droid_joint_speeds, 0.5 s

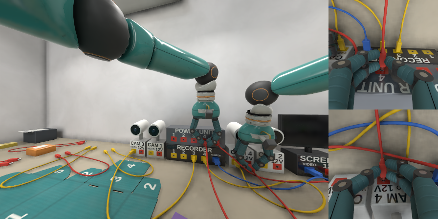R joints 101 62 -92 90 86 -66 -30, 585 -230 878, 22 -3 -98, 13 99 0, 6, tips 0 -12 144, 12 11 146, -12 11 146. L joints 116 13 -88 43 99 -77 -44, 608 -88 947, 18 -3 -98, 15 99 0, 6, tips 0 11 144, 12 -13 146, -12 -13 145. Torso joints 448. Base. Head 7 0. Camera 195 11 1062, 99 12 0, 12 -99 0

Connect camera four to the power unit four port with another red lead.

[-0.01, -0.06, 0.01, -0.13, 0.03, 0.00, -0.09, 1.00, 0.000, 0.000, 0.000, 0.000, 0.000, 0.000, 0.000, 0.000, 0.000, -0.01, -0.15, 0.02, -0.33, 0.01, -0.03, -0.19, 1.00, 0.000, 0.000, 0.000, 0.000, 0.000, 0.000, 0.000, 0.000, 0.000, 0.000, -0.001, 0.000, -0.001, 0.00, 0.00]
